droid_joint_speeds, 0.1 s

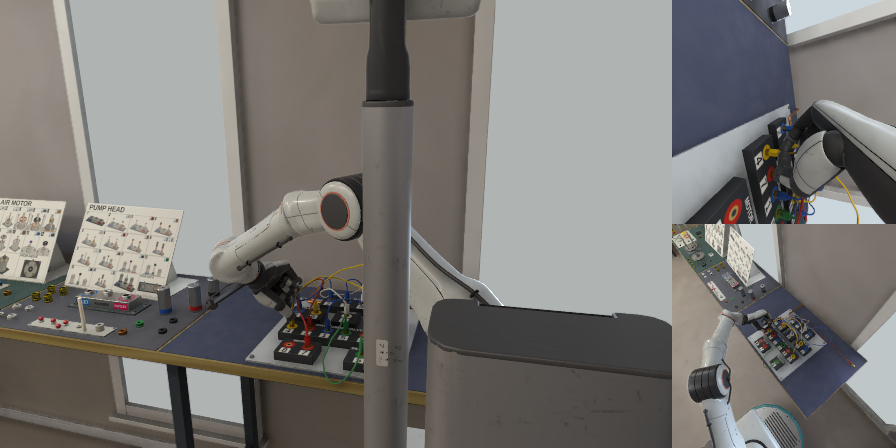R joints -62 47 74 140 -74 -103, 549 507 912, 27 -57 -78, 91 41 2, 0, tips 25 57 153, 27 73 155, 10 62 92, -14 58 82, -30 58 74. Torso joints 500. Base. Camera -566 70 1477, 93 26 -26, 27 -96 -2

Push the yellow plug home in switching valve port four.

[0.00, 0.00, 0.00, 0.00, 0.00, 0.00, 1.00, 0.000, 0.000, 0.000, 0.000, 0.000, 0.000, 0.000, 0.011, -0.010, 0.000, 0.000, 0.000, 0.000, 0.000, 0.000, 0.000, 0.000, 0.000, 0.00]
